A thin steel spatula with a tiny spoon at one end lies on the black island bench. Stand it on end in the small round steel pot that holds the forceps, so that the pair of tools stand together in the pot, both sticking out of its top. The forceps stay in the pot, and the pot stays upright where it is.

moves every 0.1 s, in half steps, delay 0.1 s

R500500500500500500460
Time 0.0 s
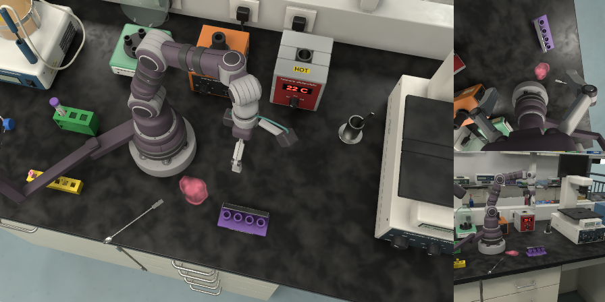C566 R508695336503600495468496405092e470656364

R493508490499494504460
R483522474495484509460
R465544452492470517460
R447566430491460524460
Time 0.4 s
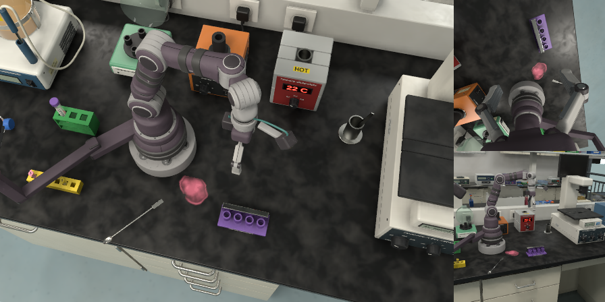C566 R507697334500600493473494404079e470656364

R430584419491454530460
R417592416494452530463
R406596422497454530500
R396594429501458528500
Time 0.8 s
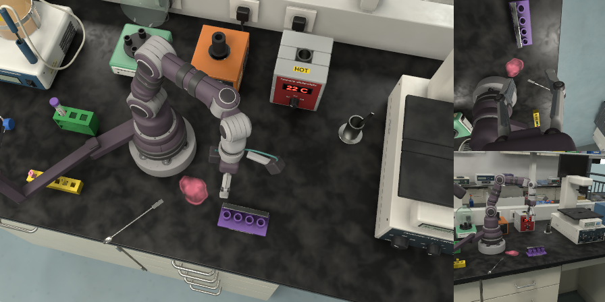C566 R495711321486598488500488401038e469656360

R388594441504462525500
R382592451505466524500
R378592464508468521500
R374590474508468518500
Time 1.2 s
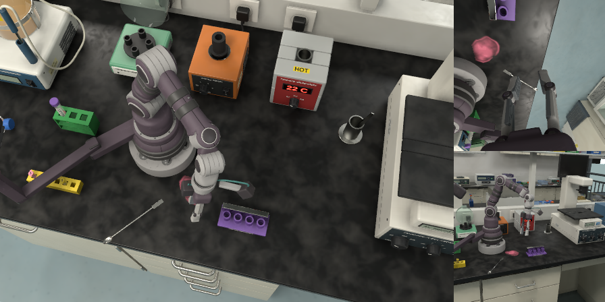C566 R477725312476596487521492403028e470657356

R371588487509468517500
R368586499508468515500
R370582511505466515500
R376576519503464514500
